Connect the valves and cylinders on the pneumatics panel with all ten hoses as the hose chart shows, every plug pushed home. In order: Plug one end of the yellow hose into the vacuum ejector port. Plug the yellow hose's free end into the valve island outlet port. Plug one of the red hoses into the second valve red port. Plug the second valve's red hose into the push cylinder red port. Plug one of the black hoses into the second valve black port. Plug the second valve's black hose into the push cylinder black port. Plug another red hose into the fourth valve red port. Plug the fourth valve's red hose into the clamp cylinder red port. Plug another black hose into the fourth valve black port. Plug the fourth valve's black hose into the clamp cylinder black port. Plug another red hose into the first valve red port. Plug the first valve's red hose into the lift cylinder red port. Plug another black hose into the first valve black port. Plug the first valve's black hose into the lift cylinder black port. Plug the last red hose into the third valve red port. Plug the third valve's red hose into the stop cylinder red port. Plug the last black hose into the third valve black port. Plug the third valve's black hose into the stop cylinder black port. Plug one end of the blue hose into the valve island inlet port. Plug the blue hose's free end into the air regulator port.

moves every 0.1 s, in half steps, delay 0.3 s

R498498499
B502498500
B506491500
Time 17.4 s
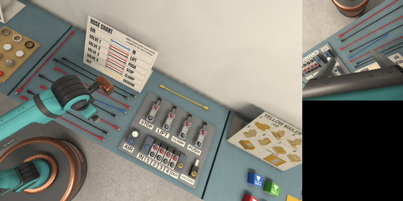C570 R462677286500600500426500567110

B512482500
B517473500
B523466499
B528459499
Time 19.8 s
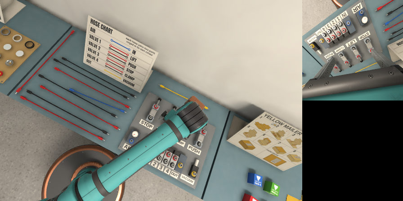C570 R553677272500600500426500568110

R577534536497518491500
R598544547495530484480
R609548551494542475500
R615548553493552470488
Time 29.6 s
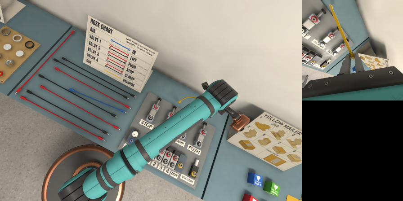C570 R605669290542591504570465562013

R464488366536530512500
R471490364534526511500
R480496363525520508500
R490502364518512508500
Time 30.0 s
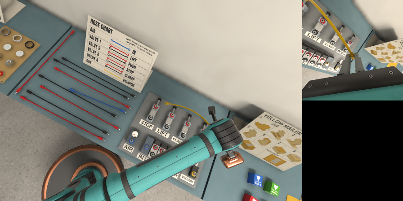C570 R598667263536591521585459533013

R502510368518506515500
R512520373526502523500
R519546392534500530500
R519574416537500533500
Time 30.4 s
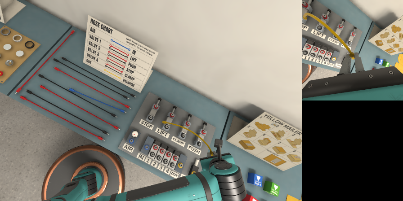C570 R596667241534589531589459519013

R514602444541500535500
R511620466542500537500
R509630480544498538500
R509630484543498535500
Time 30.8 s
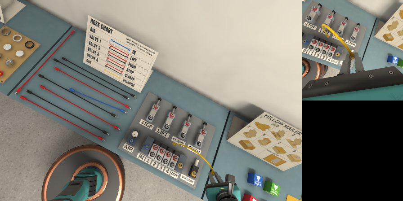C570 R600680221515584553597476510013

R509620486535500528500
R506606489523500520500
R500580494511500510500
R499558496
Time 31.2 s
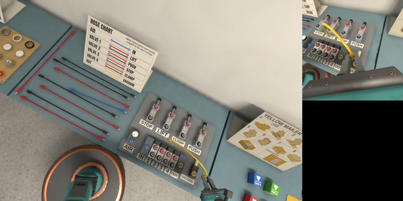C570 R602702218499570572600494507013

R497532497
hold
hold
hold
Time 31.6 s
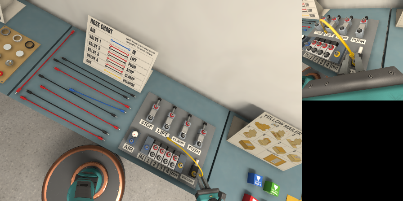C570 R603717216494563577600500507013

hold
hold
hold
hold
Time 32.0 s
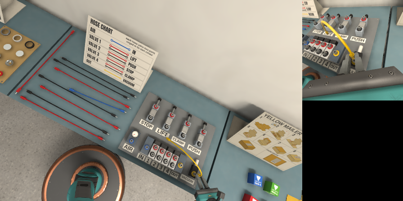C570 R602718216494564577600500507013

hold
hold
hold
hold
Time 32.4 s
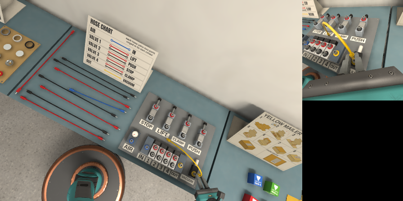C570 R602718216494564577600500507013

hold
hold
R498510499502500501500
R496520499504500501500
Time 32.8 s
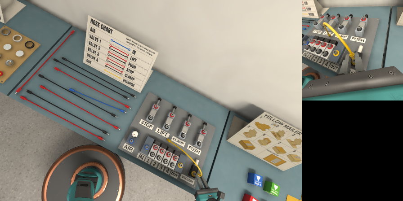C570 R602718216494564577600500507013

R496528499
R496524499
R496518501
R497510501
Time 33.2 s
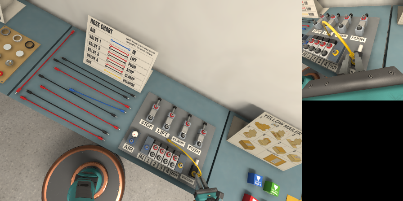C570 R602720216494563578600501507013

R497506501
hold
hold
hold
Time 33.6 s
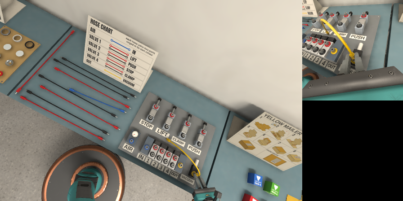C570 R602723216494562578600501507013

hold
R497506501
R497512501498500499500
R497518501496500499500
R497522503494500500500
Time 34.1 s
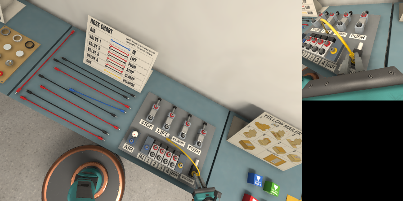C570 R602724216494562578600501507013

R497520503494500500500
hold
R497512501
hold
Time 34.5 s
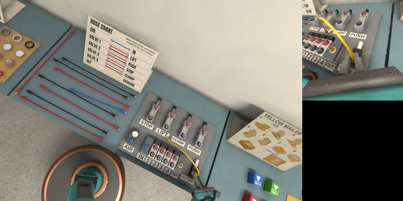C570 R602726216495563578600500507013

hold
R497502501498500499500
R497494501502500501500
R497492501
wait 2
